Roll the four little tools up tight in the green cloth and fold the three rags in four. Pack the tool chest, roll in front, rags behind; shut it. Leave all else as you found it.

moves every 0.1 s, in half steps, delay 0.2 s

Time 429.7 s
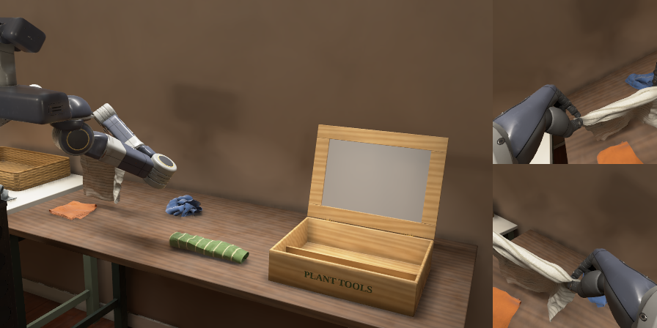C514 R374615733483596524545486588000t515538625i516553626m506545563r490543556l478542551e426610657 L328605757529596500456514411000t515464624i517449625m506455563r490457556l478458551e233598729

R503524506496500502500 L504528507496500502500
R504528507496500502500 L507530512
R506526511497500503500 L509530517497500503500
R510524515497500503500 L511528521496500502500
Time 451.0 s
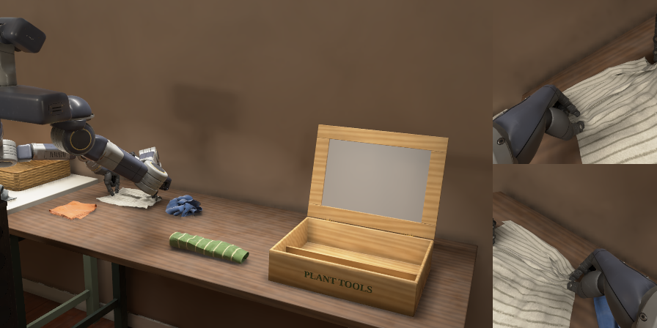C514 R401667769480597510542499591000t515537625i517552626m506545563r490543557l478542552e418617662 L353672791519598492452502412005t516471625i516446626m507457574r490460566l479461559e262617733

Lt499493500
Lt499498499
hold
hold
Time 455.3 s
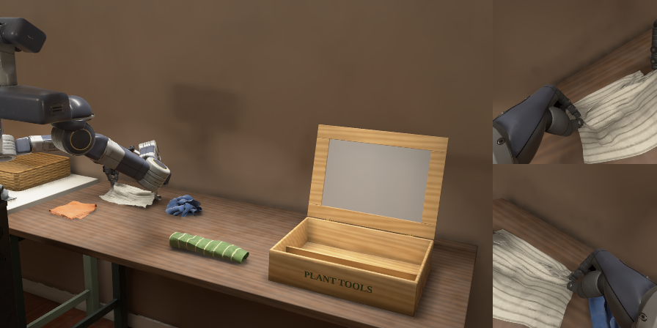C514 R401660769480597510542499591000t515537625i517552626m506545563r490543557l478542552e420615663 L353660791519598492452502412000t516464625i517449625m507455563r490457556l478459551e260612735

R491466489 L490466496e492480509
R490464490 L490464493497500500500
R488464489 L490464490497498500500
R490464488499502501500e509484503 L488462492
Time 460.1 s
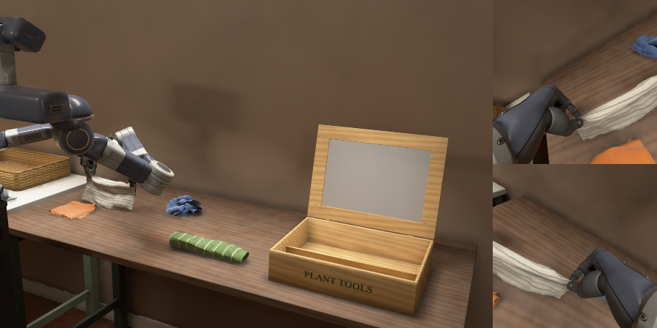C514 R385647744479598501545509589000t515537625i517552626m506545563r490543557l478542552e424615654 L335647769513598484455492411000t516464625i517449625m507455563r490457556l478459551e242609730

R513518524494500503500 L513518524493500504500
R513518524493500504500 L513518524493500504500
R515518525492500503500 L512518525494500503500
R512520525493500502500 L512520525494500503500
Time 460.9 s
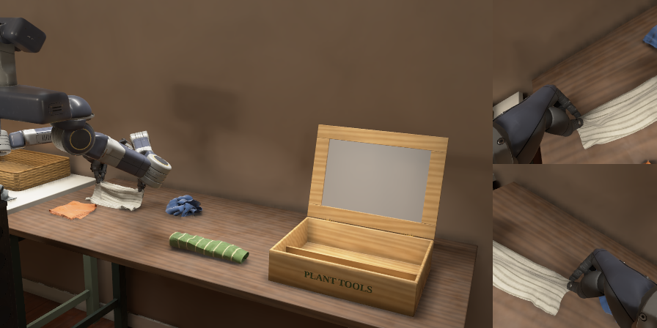C514 R391656755473596490544521587000t515537625i517552626m506545563r490543557l478542552e421612664 L341656780507596473456479413000t516464625i517449625m507455563r490457556l478459551e254608736

R512520525494500503500 L512518525494500503500
R513520524494500503500 L512518525494500503500
R513518524494500503500 L513520524493500502500
R511518524494500503500 L512518525493500502500
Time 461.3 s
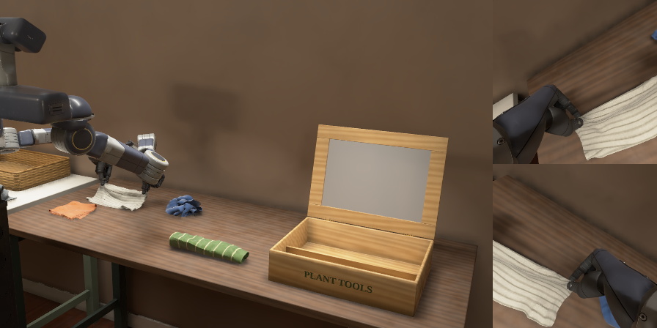C514 R394661762470594484543528586000t515537625i517552626m506545563r490543557l478542552e417610669 L344661787504594467457472414000t516464625i517449625m507455563r490457556l478459551e262606739

R511518524493500502500 L512518525493498504500
R513518524492500503500 L512518525493498504500
R513518524493500504500 L511520524494500503500
R513520524494500503500 L511518524494500503500
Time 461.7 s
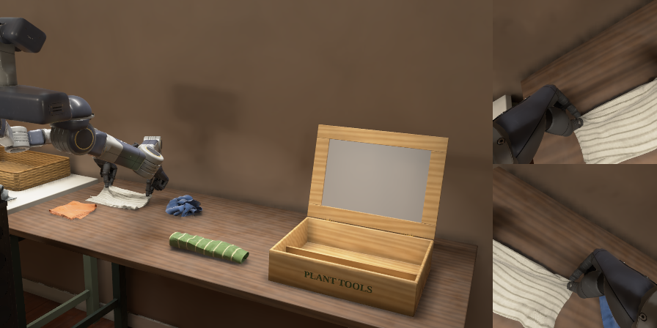C514 R397665767468592479542534584000t515537625i517552626m506545563r490543557l478542552e412607676 L347665792502592461458466416000t516464625i517449625m507455563r490457556l478459551e271604741

R512516522496500502500t501513496i502487495 L511516521494500503500
R509514517496502502500 L510514518496500502500
R506510508t501515495i502485494r500500499 L507510512497500503500
R503506503499500501500t501513496i502487495l500500499 L504506507
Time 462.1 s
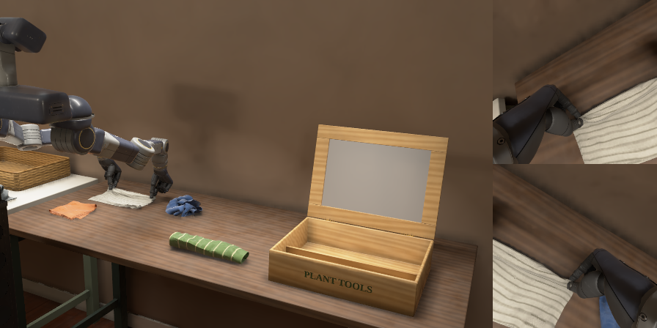C514 R400670773465590474541539582000t515537625i516552626m506545563r490543557l478542552e403602685 L349670798500590457459461418000t516464625i517450625m507455563r490457556l478459551e283602741

Ri502488496
Ri502487495
Rl501500500
Ri502488496
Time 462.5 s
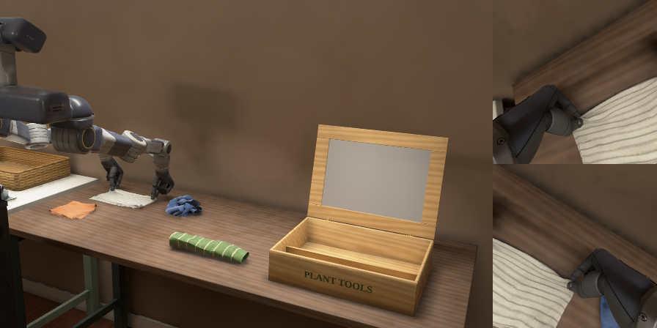C514 R400671775464589473540541582000t515537625i516552626m506545563r490543556l478542551e394598691 L350671800499590456459459418000t516464625i517450625m507455563r490457556l478459551e291600741

Rl501500501
hold
Rt501513496
L498498493
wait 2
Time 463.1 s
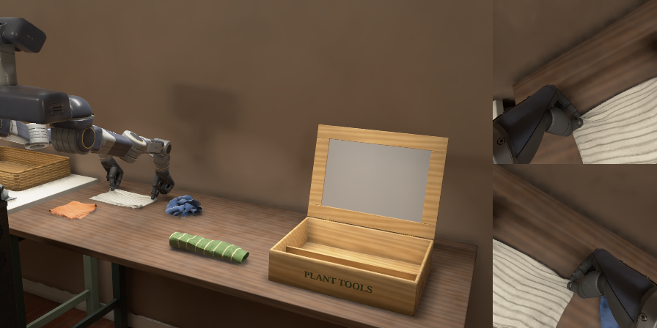C514 R400671775464590473541541582000t515537626i517552626m506545563r490543556l478542551e395598690 L350671800499590456459459418000t516464625i517450625m507455563r490457556l478459551e291601741

hold
R500496497503500497500t501511497i502491497m500499501r500499501 L500494497501500499500t501482493i502513494m500500501r500500501l500500501
R501494499506500497500t500501498i500501499m500499505r500498503l500500501 L501492499506500497500t500494497i500501498m500501505r500502503l500500503
R501494499506500497500t500491499i498513501m500500507r500498507l501498505 L500494500506500497500t500506499i499487500m500501509r500501505l501502507
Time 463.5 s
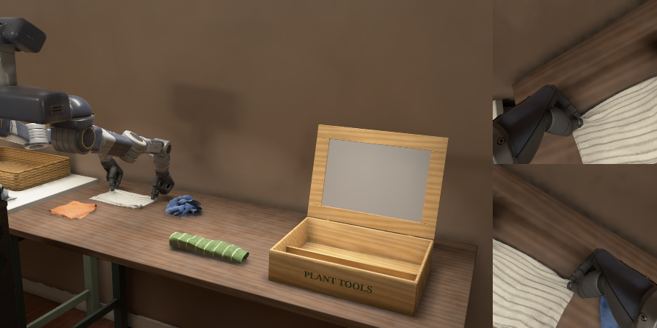C514 R400671775465590473541541582000t515537626i517552626m506545563r490543556l478542551e395598690 L350671799499590456459460418000t516464625i517449625m507455563r490457556l478459551e290601741

R501494499506500497500t500488499i498517500m500501507r500499505l501498507 L500494500506500497500t499511500i498481501m500501506r500502505l500501505
R501492499506500497500t500488500i498516500 L500492500507500496500t499513501i498482501
R500492497507500498500i499508499r500500502l500499504 L500494500508500497500t500508500i499492500m500500502r500500502l500500502
R500492497508500497500t500498500m500499501 L501494499507500498500t500503500r500500502
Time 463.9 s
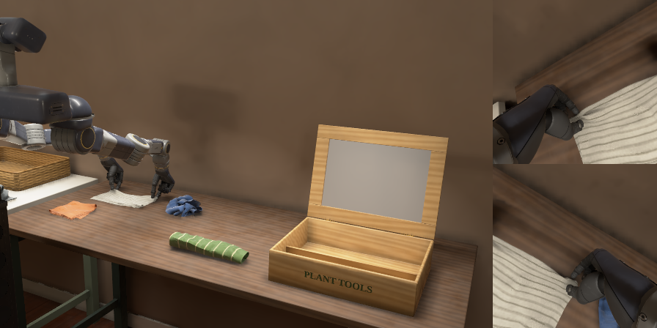C514 R401671776467591476542537583008t515531625i515562626m506545570r490541562l479540556e398600688 L351670800501591459458463417005t515468624i516439625m507456570r490459561l478460556e287602741

R500494497507500496500r500500502 L501494499506500497500m500500502r500500502
Rm500499501r500500502 Lm499500502r500500502l501500501
Rm500499501 Lr500500502
Rr500499501 Lm500500502l501501501
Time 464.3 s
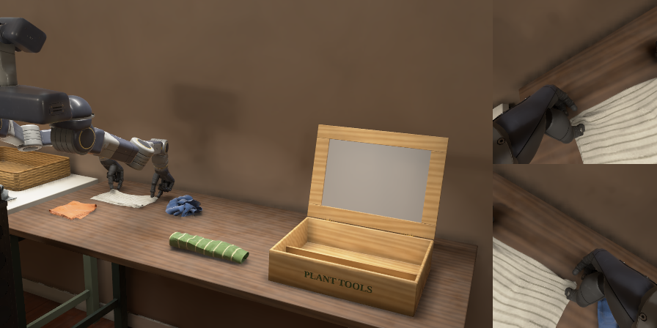C514 R401669776469593481542531585018t515525624i515569625m507544572r490541564l479539560e402603685 L351669801503593464457469415017t515476624i515431625m507457572r490459564l478460558e284603741

Ri500499500m500500501
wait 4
R500498494 L499498499
hold
hold
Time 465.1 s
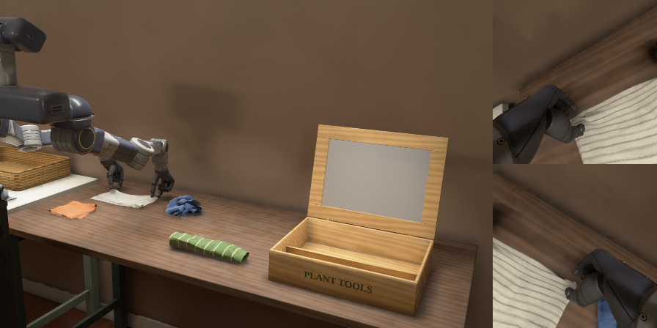C514 R401669777469593481543531585017t515525624i515569625m507544574r490540566l479539560e403603685 L351669801503593464457469415017t515476624i515431625m507457574r490459565l479461560e283603741

hold
R497484492504498498500t500493500i500507500 L498486496504504498500t500507500i500493500
R495472490510494495500e535502480 L498472493508506497500
R494460486512490493500i500506500e543504472 L498460490515508495500e461494504
R492454485517488491500e541506468 L498456487517512494500
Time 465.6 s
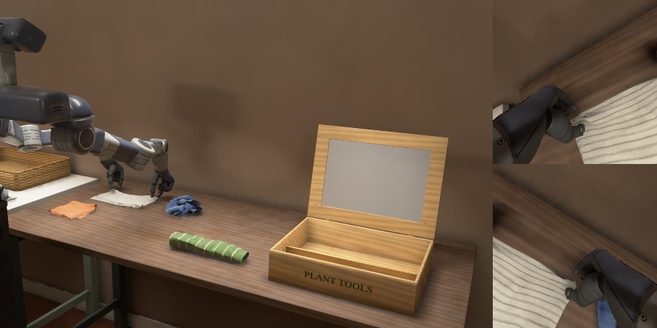C514 R401668776470594482542530586019t515524625i515570625m507544574r490540566l479539560e404603683 L351668801503594465456470415019t515477624i515429625m507457574r490459565l479461560e282603741

R490462482517484491500 L500460489517518494500
R487474482512478490500 L502472489515522495500
R485486483510474490500 L507486490513524498500
R485492483508474491500 L508494491510526498500
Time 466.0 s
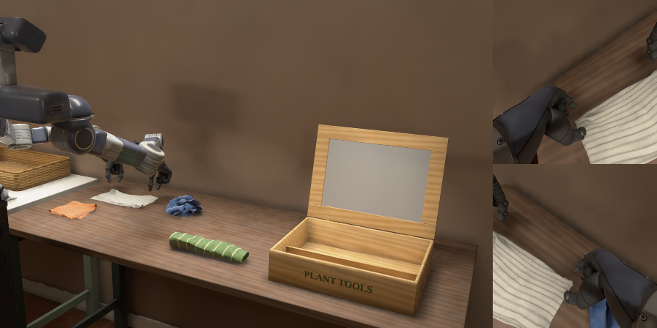C514 R400660774478597491536517592027t515518624i515576625m507544574r490540566l479539560e414605676 L351660800505597476447482417027t515483624i515424625m507457575r490459565l479461560e273602742

R484498482508476491500 L508496488510526498500
R484498482510476493500 L508498488511526497500
R484496482511474491500 L508498488513526498500
R484496482510474490500 L508496488511526500500
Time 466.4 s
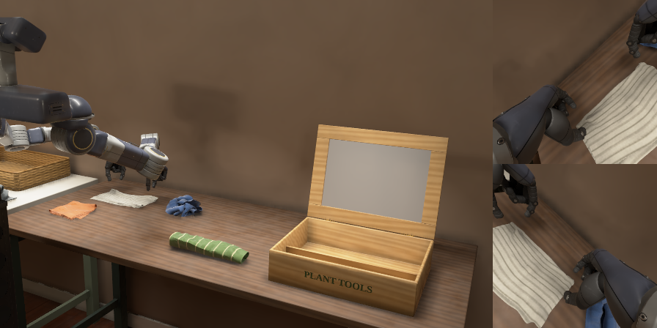C514 R397658771487599494519509598027t515518624i515576625m507544574r490540566l479539560e417607671 L353658799502599484432490427027t515483624i515424625m507457575r490459565l479461560e270604741

R484498482508474491500 L508496488510524498500
R487498482508474491500 L508498488511524497500
R484498482510474490500 L508498488513526498500
R484498482510476490500e512504484 L508498488511526500500e500500500
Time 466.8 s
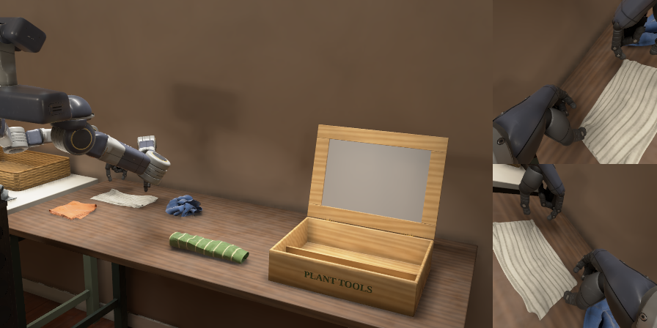C514 R394658768494600499502502600027t515518624i515576625m507544574r490540566l479539560e420610666 L354658797501600491421495439027t515483624i515424625m507457575r490459565l479461560e269605740

R484498482508476491500e511502485 L508496488510526498500
R487496482510474493500e509504484 L508496488511526497500
R484498482508474491500 L508498488513526498500
R485498483510474490500 L507498490511526500500
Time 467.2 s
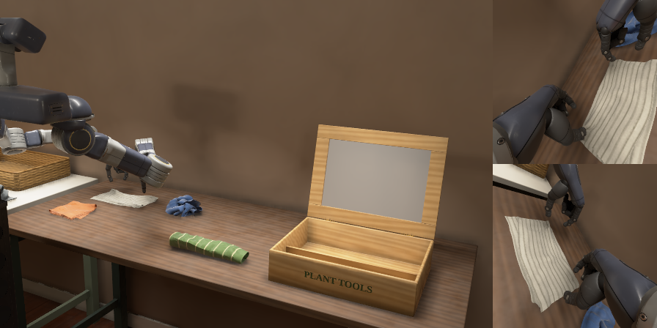C514 R391658765502600506481495598027t515518624i515576625m507544574r490540566l479539560e422611662 L356658795502600500409502458027t515483624i515424625m507457575r490459565l479461560e268606740

R484498482510474490500 L507496490510526498500
R485500481508476491500 L508498488510524498500
R482500484510476493500 L509500487511524500500
R480500487508474491500 L512500487511526500500
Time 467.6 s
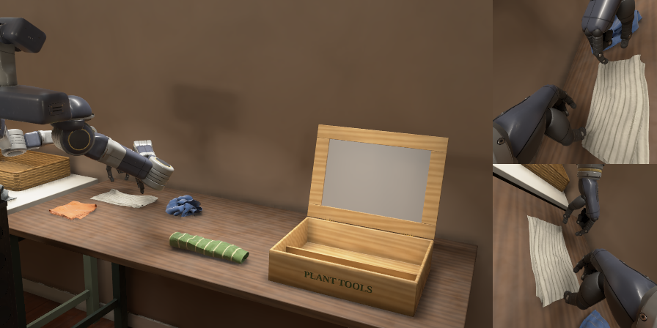C514 R388658761507599514461490592027t515518624i515576625m507544574r490540566l479539560e424613659 L358657794504600508403506477027t515483624i515424625m507457575r490459565l479461560e268608739

R474500490507474490500 L515502487508526500500
R469502493504474490500 L517502485507526501500
R463506498503474491500e495488520 L521504484506528503500
R460506501503472491500 L524506484506528503500
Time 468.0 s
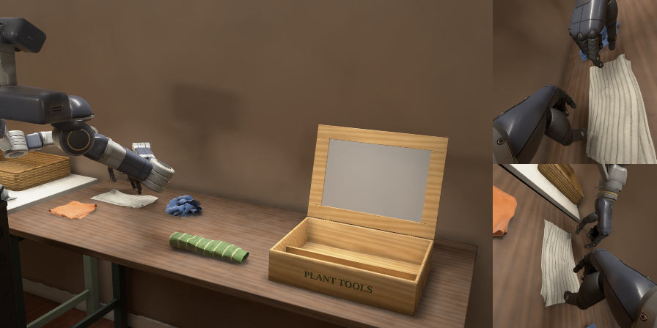C514 R383658759511597521444489582027t515518624i515576625m507544574r490540566l479539560e424614657 L361658792507599515400507496027t515483624i515424625m507457575r490459565l479461560e270609739

R459506503501472490500 L525506482506528503500
R458506501501474490500 L525506482507526504500
R458506501503474491500 L525506482507526504500
R459506503503474491500 L525506482506526503500
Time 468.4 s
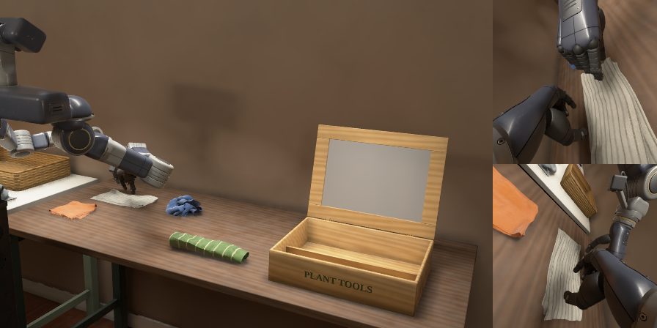C514 R375659760513596525427492568027t515518624i515576625m507544574r490540566l479539560e423611661 L366659789508598518402505518027t515483624i515424625m507457575r490459565l479461560e276608739

R462506503501476490500 L524504484506524503500
R468504502501480493500 L518504487506522503500
R475502501501484496500 L514502488503516503500
R482502499501488496500 L508502491501510501500
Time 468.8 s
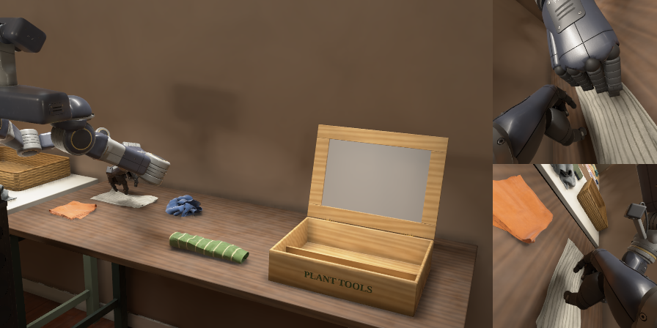C514 R367661761515595529415497553027t515518624i515576625m507544574r490540566l479539560e419610667 L372661786510597521407501536027t515483624i515424625m507457575r490459565l479461560e284607739

L505500494
L500498497500502500500
Le504490504
hold
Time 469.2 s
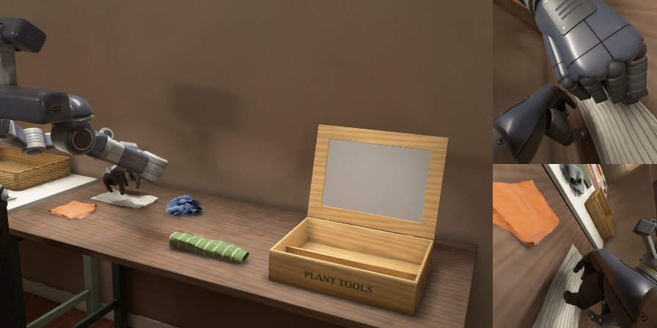C514 R363662762515594531411500545027t515518624i515576625m507544574r490540566l479539560e417610669 L374662784510597522410500545027t515483624i515424625m507457575r490459565l479461560e288606739

hold
hold
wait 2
R500500500
hold
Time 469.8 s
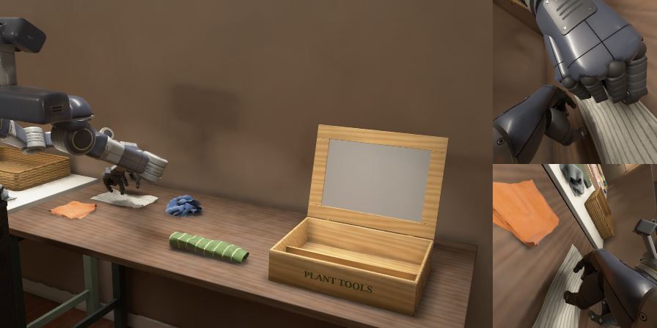C514 R363662762515594531411500545027t515518624i515576625m507544574r490540566l479539560e417610669 L374662784510597521411500545027t515483624i515424625m507457575r490459565l479461560e287605740

hold
hold
R499502499 L500502497
R499508501503500500500 L499508499497500500500
R499514504 L499514499
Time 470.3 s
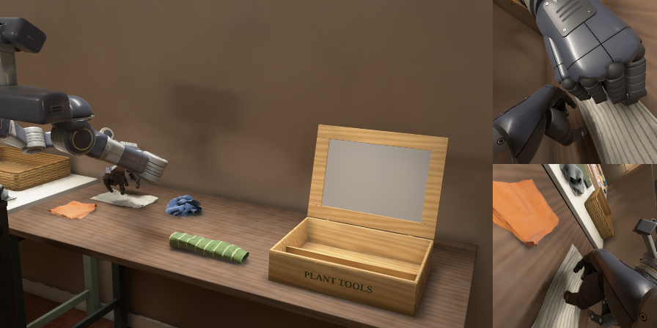C514 R363662762515594531411500545027t515518624i515576625m507544574r490540566l479539560e417610669 L374662784510597521411500545027t515483624i515424625m507457575r490459565l479461560e287605740

R499518504503498500500e494504503 L496516499496500502500
R499518507506498500500 L496518499494500500500
R499520507506500500500 L496520502494500500500
R499522504506500500500 L499520499494502500500
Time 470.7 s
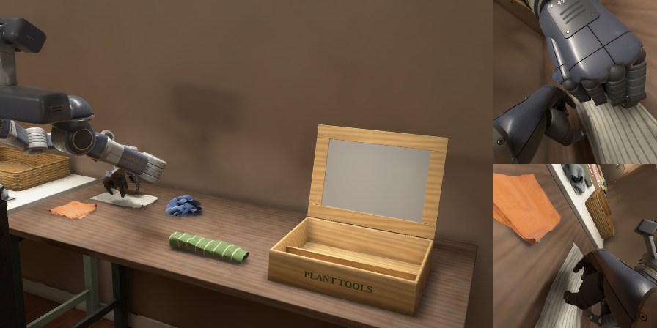C514 R362665763515593533410499544027t515518624i515576625m507544574r490540566l479539560e416611670 L374665785510598518411501545027t515483624i515424625m507457575r490459565l479461560e289606739

R500522503 L499520499496502502500
R501518501503500500500 L497518497497500500500
R500516500 L497516497
R497512497 L497512497
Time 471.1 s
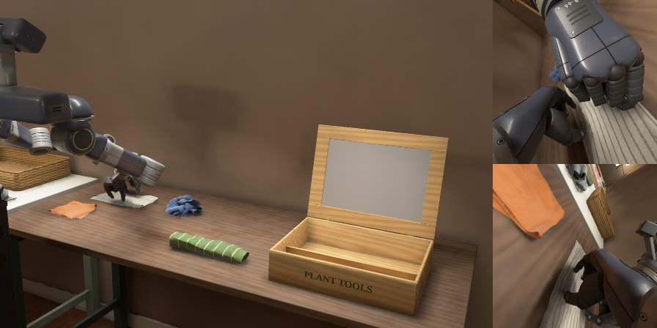C514 R363670765515592536410497544027t515518624i515576625m507544574r490540566l479539560e415614669 L373670785509599514411502546027t515483624i515424625m507457575r490459565l479461560e295605738

R497508497 L498506496
L498502496
hold
Rt502500500
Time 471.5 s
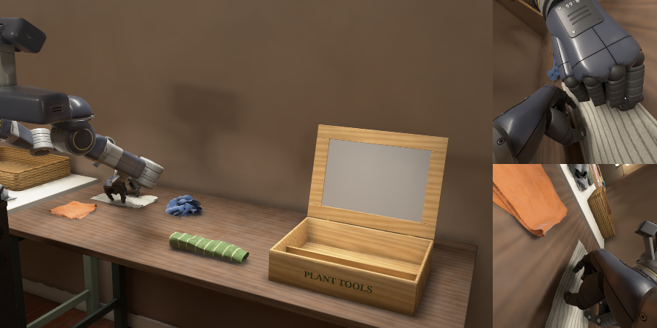C514 R362672765515592536410497544028t514517624i515576625m507544574r490540566l479539560e414615669 L373672785510599514411503545027t515483624i515424625m507457575r490459565l479461560e296606737

hold
Rt502505500i500496500 Lt501495500i500504500
Rt501505500i500495500 Lt501494500i500505500
Ri500495500
Rt501505500i500495500 Lt501495500i500504500
Ri500495500 Lt501495500i500504500
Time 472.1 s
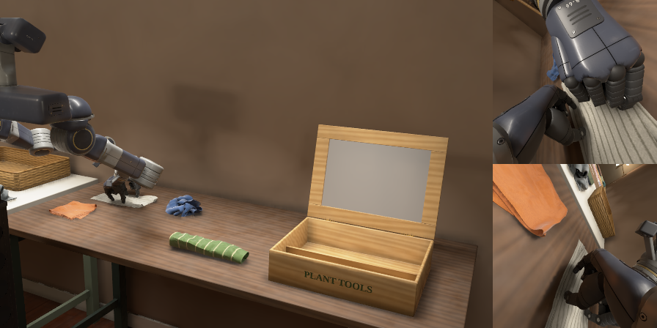C514 R362672765515592536410497544025t514519624i515573625m507544574r490540566l479539560e414615669 L373672785510599514411502545024t514481624i515427625m507457575r490459565l479461560e297606737

Rt502505500i500495500 Li500504500
Rt502505500i500495500 Lt501495500i500505500
Rt502505500i500495500 Lt501494500i500505500
Rt502505500i501495500 Li500505500
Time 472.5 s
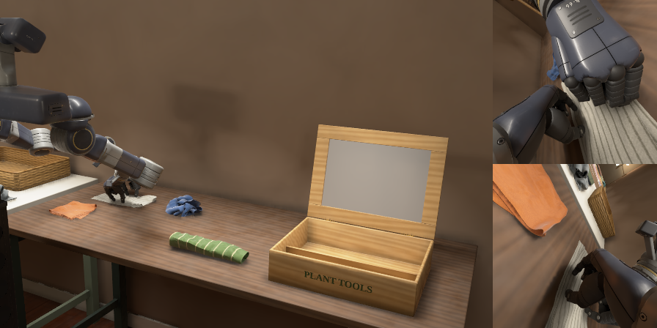C514 R362672765515592536410497544020t513522624i515568625m507544574r490540566l479539560e414615669 L373672785510599514411502545020t514478625i515430625m507457575r490459565l479461560e296606737

Rt502506500i501495500 Lt500494500i500505500
Rt502506500i501495500 Lt501493500i501505500
Rt501506500i500494500 Li501506500
Rt501506500i500494500 Lt501493500i501506500
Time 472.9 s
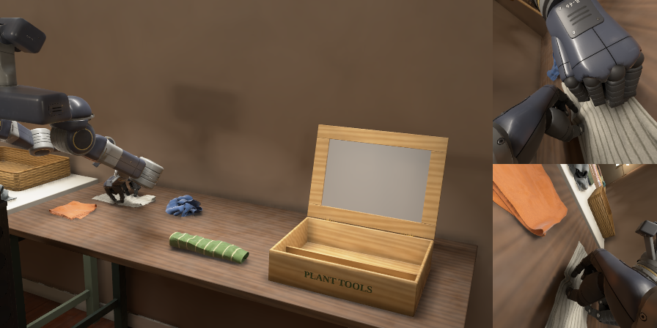C514 R362672765515592536410497544012t513526625i516562626m507544574r490540566l479539560e414615669 L373672785510598514411502545013t514474625i515436626m507457575r490459565l479461560e296606737

Rt501506500i500494500 Lt500493499i500507499
Rt502506500i501493500 Lt500492499i500507499
R500504497t501506500i501492499 Lt501493499i501506499
Rt501507500i501492498 Lt501495500i501505500
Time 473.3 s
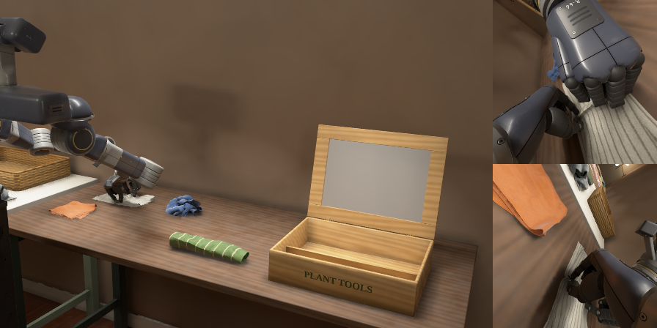C514 R362672765515592537410497544004t514532625i516557626m507544574r490540566l479539560e414615669 L373672785510598514411502545005t515469625i516440626m507457575r490459565l479461560e297606737

Rt501508499i501493498 Lt501495500i501505500
Rt502505499i501496499 Lt501494499i501506499
Rt503512496i502489496m500500499r500500499l500500499 Lt500492499i501508498
Rt503518493i503483493m500500497r500500497l501500497 Li500504499
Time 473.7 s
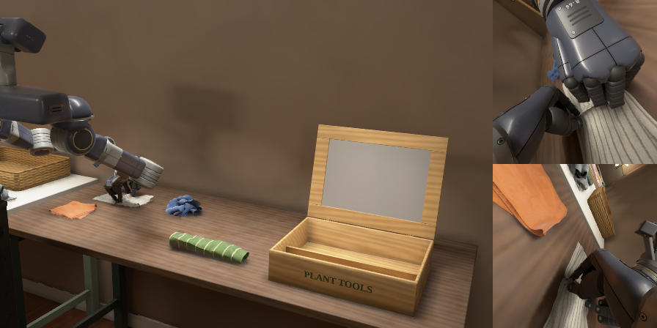C514 R362672765515592537410497544000t513536626i516553626m507544574r490540566l479539560e414615669 L373672785510598514411503545000t515463625i516445626m507457575r490459565l479461560e297606737

Rt504522492i504479491 Lt501490497i502510497m500500499l500500499
Rm500500497r500500497l501500497 Lt502483494i503517494m500500497r500500497l500500497
Rm500500497r500500497l501500497 Lt502479491i504522491
Rm500500497r500500497 Lt502479492m500500497r500500497
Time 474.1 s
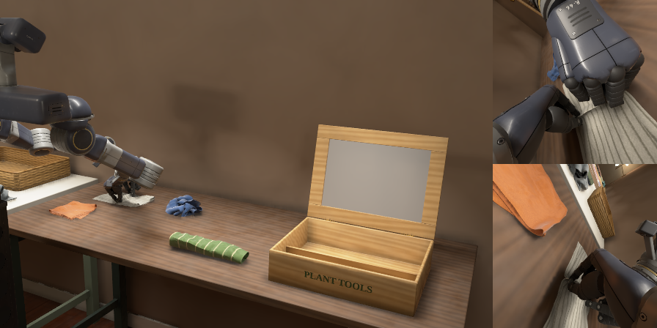C514 R362672765515592537410497544000t513536625i516552626m507544571r490540563l479539558e413615669 L373672785510598514411503545000t515461626i516446626m507457574r490459565l479461559e296606737

Rm500500497r500500497l500500498 Lm500500497r500500497l501499497
Rm500500497r500500497l500500498 Lm500500497
Rm500500497l500501498 Lm500500497r500500497
Rm500500497r499501498l500501498 Lm500500497r500500497l500500498
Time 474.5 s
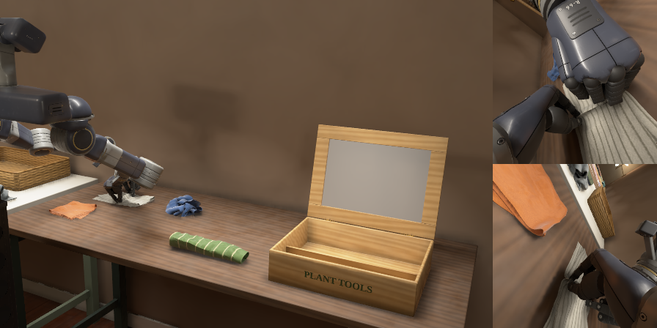C514 R362672765515592537410497544000t513537625i516552626m507544568r491540560l480539555e413615669 L373672785510598514411503545000t514461625i516447626m507457570r490459562l479461556e297606737

Rm500500497 Lm500500497l500500498
Rm500501498l500501499 Lm500500497r500499497l500500498
Rr500501499 Lm500500497l500499498
Rl500501499
